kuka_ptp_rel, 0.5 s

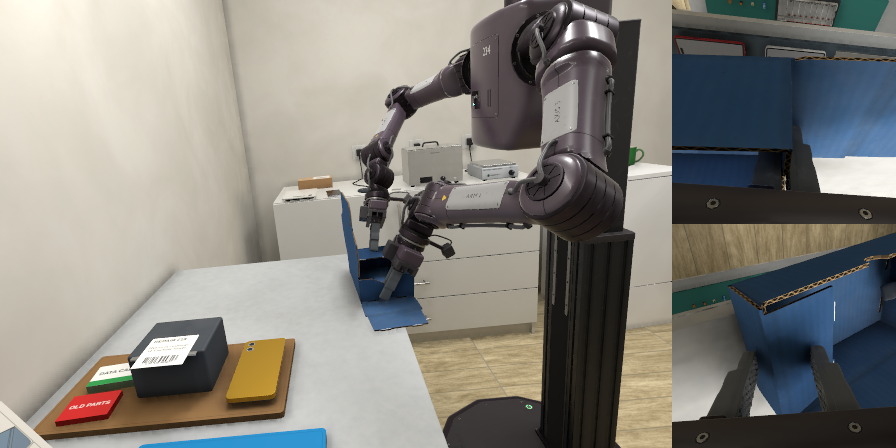R joints 73 59 -111 117 -29 -12 135, 391 -99 878, 19 51 -84, -3 86 51, 42. L joints 25 43 -74 116 -19 -75 98, 386 94 838, 50 5 -86, -4 100 3, 3. Torso joints 806. Base. Camera 462 923 1227, 2 -97 -26, -100 1 -10

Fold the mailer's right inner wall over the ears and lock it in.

R: PTP_REL {A1 3.70, A2 -17.75, A3 1.41, A4 -2.71, A5 -24.72, A6 -15.75, A7 19.60}
R: GRIP(28.5)
L: PTP_REL {A1 -0.03, A2 0.05, A3 0.04, A4 0.07, A5 -0.01, A6 0.00, A7 0.00}
L: GRIP(0.1)
